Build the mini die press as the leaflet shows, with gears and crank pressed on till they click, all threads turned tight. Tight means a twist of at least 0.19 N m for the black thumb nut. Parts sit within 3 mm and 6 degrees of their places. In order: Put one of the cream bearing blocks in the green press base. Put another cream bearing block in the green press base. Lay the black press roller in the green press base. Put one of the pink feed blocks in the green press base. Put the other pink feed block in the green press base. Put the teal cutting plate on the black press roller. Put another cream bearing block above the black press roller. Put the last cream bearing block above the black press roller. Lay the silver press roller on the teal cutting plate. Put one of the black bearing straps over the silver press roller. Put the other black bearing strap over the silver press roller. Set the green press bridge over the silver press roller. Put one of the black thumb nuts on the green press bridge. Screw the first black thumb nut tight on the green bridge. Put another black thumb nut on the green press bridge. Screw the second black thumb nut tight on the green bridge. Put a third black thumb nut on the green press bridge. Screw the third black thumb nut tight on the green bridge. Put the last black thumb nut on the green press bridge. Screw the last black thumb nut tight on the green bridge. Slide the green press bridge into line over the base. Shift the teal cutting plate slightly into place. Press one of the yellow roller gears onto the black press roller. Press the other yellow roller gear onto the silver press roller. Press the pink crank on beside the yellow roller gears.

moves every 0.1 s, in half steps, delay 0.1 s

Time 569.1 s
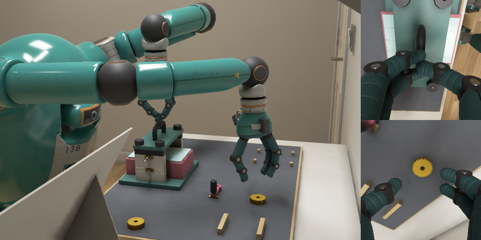C515 R540595490504600492588500547049t500467645i512532647m488533647e466537475 L482573536500600500405500532021t500521641i512482649m488484648e515511602

L500522500t500509501i500490500m500489500
L500528500t500501501i500497499
L499528498t500498502m500500499
L500520500t500497502i500501499
L500508500m500501499
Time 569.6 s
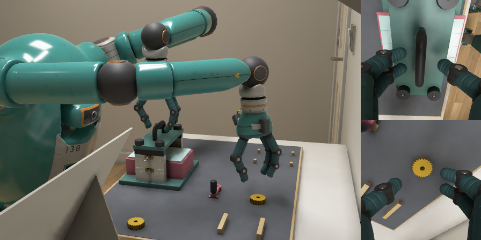C515 R540595490504600492588501547049t500467645i512532647m488533647e466537475 L481579536500600500405500532038t500529643i512474648m488474648e517515601

Lt500498501i500501499
Lt500503501i500504499m500504499
Lt500500501i500507499m500507499
Lt500499501
Li500506500m500506500
Lt500497500i500505500m500505500
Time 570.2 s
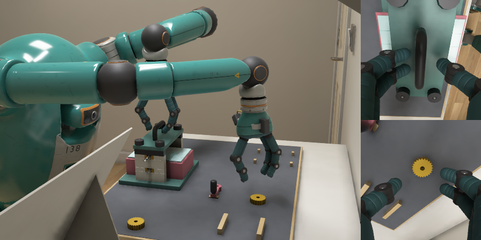C515 R540595490504600492588501547049t500467645i512532647m488533647e466537475 L482579536500600500405500532030t500528645i512481647m488480647e517515601

Lt500496501i500506500m500506500
Li500506500m500506500
Lt500496501i500506500m500506500
Lt500495500i500506500m500506500
Lt500494500i500506500m500506500
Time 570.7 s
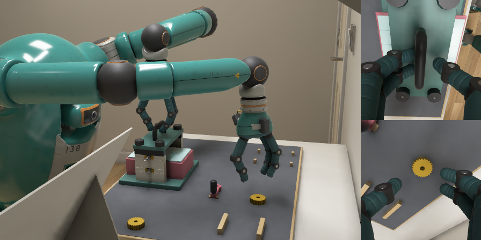C515 R540595490504600492588501547049t500467645i512532647m488533647e466537475 L482579536500600500405500532017t500523646i512488647m488489647e517515601

Lt500494499i500501499m500504499
Lt500494500m500501499
L498500501t500495500m500500499
Lt500495500
Lt500495500
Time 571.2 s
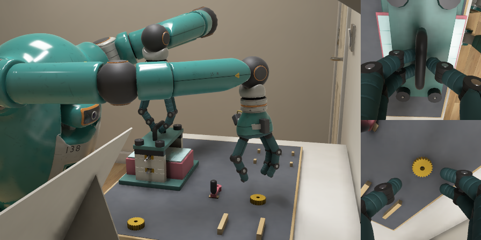C515 R540595490504600492588501547049t500467645i512532647m488533647e466537475 L482579536500600500405500532008t500514646i512489647m488490647e517515601

Lt500495500
Lt500495500
Lt500493497i500506498m500507498
Lt500483490i500516493m500516493
Lt500474483i500524488m500524488
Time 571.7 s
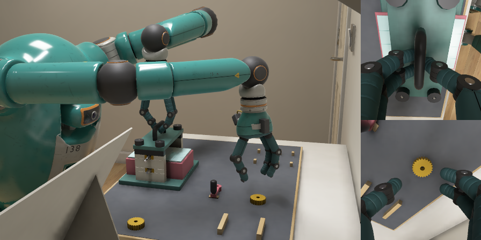C515 R540595490504600492588501547049t500467645i512532647m488533647e466537475 L481579536500600500405500532002t500509646i512489647m488491647e517515601

Lt500473482i500523487m500523487
Lm500522488
Lt500476485i500519490
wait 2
L502482499
L502478499
L501474497
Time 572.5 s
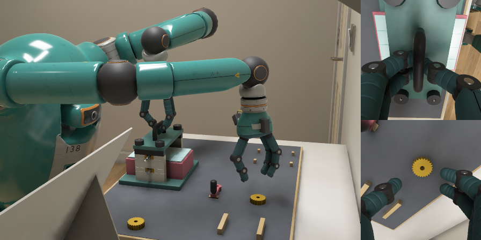C515 R540595489504600492588501547049t500467645i512532647m488533647e466537475 L481580536500600501405499532000t500505643i512495645m488496645e517515601

L501472497
L501472497
Lt500476484i500520489
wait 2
L505472502499502498500
L507474506499506498500
L508474507497506497500
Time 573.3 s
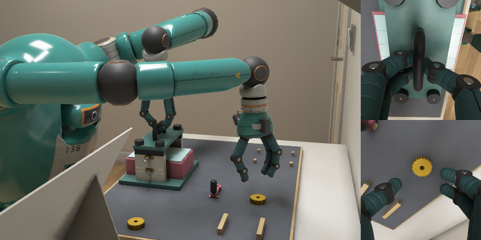C515 R540595489504600492588500547049t500467645i512532647m488533647e466537474 L481580536499600501406498533000t500505643i512494646m488496646e517516601

L511476510497506497500
L513478514499508498500
L514478516499508498500
hold
hold
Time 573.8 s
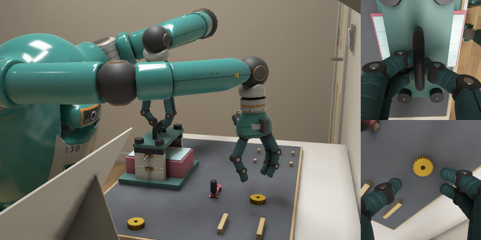C515 R540595489504600492588500547049t500467645i512532647m488533647e466537474 L482580537499600500408499540000t500505644i512495645m488497645e517516604

hold
hold
L512478508499504498500
L516478510499510498500
L517476514499512498500
